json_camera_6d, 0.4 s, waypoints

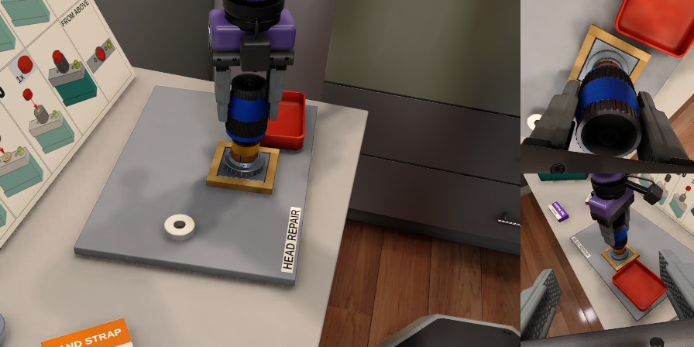R 154 -334 827, -57 79 -23, -78 -44 43, 94. L -16 -83 811, -6 77 64, 99 -4 14, 52. Base. Camera 570, 6 -77 -64
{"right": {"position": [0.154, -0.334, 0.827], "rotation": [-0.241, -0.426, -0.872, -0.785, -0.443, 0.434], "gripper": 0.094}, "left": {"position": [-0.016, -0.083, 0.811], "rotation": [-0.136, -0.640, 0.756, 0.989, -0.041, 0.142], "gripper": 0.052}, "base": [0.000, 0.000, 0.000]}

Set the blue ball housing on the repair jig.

{"right": {"position": [0.154, -0.334, 0.827], "rotation": [-0.241, -0.426, -0.872, -0.784, -0.444, 0.434], "gripper": 0.094}, "left": {"position": [-0.034, -0.087, 0.812], "rotation": [0.331, -0.585, 0.740, 0.941, 0.259, -0.215], "gripper": 0.042}, "base": [0.000, 0.000, 0.000]}
